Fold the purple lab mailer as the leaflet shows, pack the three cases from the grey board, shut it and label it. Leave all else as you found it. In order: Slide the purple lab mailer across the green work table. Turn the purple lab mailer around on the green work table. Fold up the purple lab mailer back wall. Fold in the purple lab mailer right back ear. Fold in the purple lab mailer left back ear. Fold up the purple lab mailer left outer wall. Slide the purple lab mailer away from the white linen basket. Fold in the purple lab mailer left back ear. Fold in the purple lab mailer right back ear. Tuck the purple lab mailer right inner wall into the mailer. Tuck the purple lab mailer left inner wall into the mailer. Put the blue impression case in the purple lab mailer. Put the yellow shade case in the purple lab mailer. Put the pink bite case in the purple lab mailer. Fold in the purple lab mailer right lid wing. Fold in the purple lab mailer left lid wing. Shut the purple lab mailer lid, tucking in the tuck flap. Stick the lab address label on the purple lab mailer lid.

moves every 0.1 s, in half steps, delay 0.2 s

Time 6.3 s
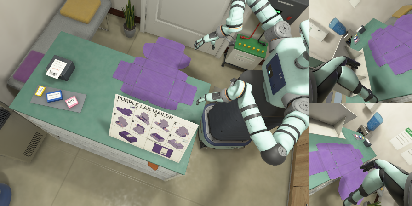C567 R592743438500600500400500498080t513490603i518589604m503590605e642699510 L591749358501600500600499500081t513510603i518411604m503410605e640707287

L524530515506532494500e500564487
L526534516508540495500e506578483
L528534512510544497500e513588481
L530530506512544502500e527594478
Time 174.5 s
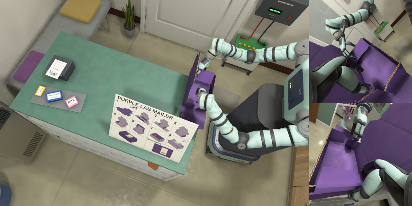C567 R597788423503599486421494439059t512504604i518573605m504578605e677778453 L589780382489599503482501402042t513488605i518433606m503433606e638765318

L506578519
L503568503
L503548497
L503526499
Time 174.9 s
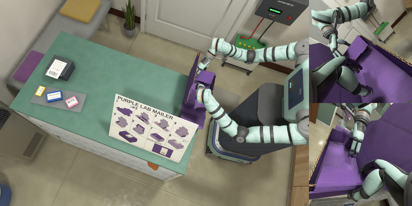C567 R597788423503599486421494439059t512504604i518573605m504578605e677778453 L590795390490599503481501402058t513496605i518425606m503425606e642772323

L503518499e509508510
L501522498
L499524496501500498500t501496500i500501500m500501500
Lt501490500i501505500m500503499
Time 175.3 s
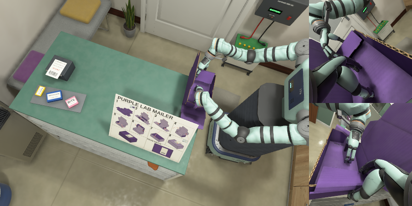C567 R597788423503599486421493439058t512504604i518573605m504578605e677778453 L591799390489599503482501402062t512499605i517425606m503424606e644773324

Lt502485500i501508500m500505499
Lt502487500i501507500m500503499
Lt501489500i501506500
Lt501492500i501504500m500498500
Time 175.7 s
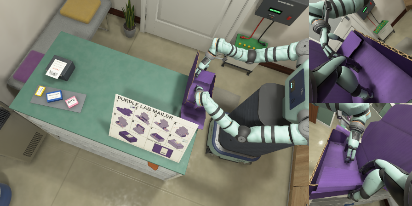C567 R597788423503599486421493439058t512504604i518573605m504577605e677778452 L591799390490599503482501402060t512498604i517424605m503428605e644773324

R497500501 Lt501494501
R496500501 Lt501495501i501503501
Lt501496501i501502501m500498501
hold
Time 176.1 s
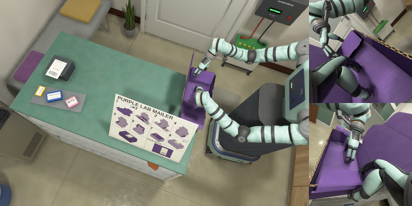C567 R597788423503599486421494439058t512504604i518573605m504577605e677777452 L591800390490599503482501402060t512498604i517424605m503427605e644773324

Lt501497500
hold
Li501501500
R498498495
R495498492
R495500490
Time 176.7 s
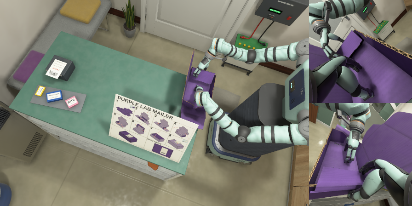C567 R597788423503599486421494439058t512504604i518573605m504577605e677777452 L591799390490599503482501402061t512498604i517424605m503425605e644773324

R497500490 Lt501498501
R496498492
hold
hold
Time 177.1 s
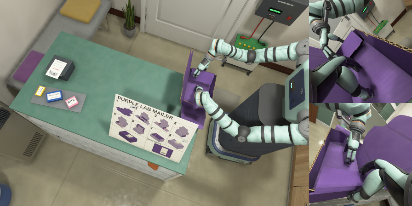C567 R596788421503599486421494439059t511502604i518573605m504577605e676777451 L591799390490599503482501402062t512499604i517425605m503425606e644773324

L499522496
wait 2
R496504499504508495500
R491508501509516488500
R490510503509518486500
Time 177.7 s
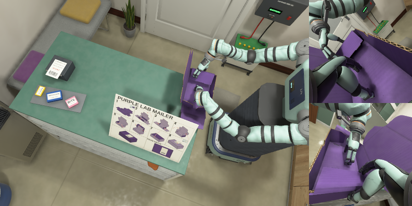C567 R596788421503599486420494440060t511502604i518573605m504576605e676777451 L591799391490599503482501402062t512499604i517425605m503425605e644773324

R491512501509518486500
R493512502507516486500 Lt501497500
R494512504507512486500
R494514504507512486500 Lt501497500
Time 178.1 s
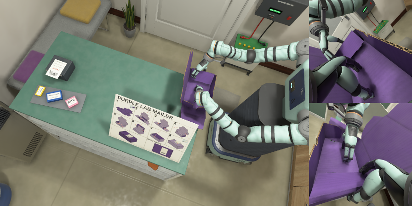C567 R595789422512599492413506450061t510501604i518573605m506577604e673774450 L591799391490599503482501402062t512499604i517425605m503425606e644773324

R494516504507512486500
R496516505506510489500
R496514505
hold
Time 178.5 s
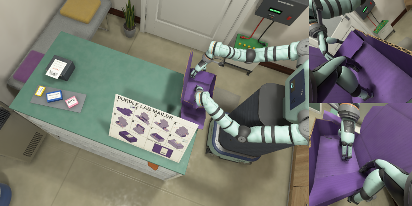C567 R595790422518598494411514457063t509500604i518573605m508579603e671772450 L591800390489599503482501402061t511498604i517424605m503425605e644773324

hold
R503506503498498506500e511516498
R508498501493492514500i500501500m496497502e525530503
R513496498495496515500t504503501i500502500m497497501e525528503
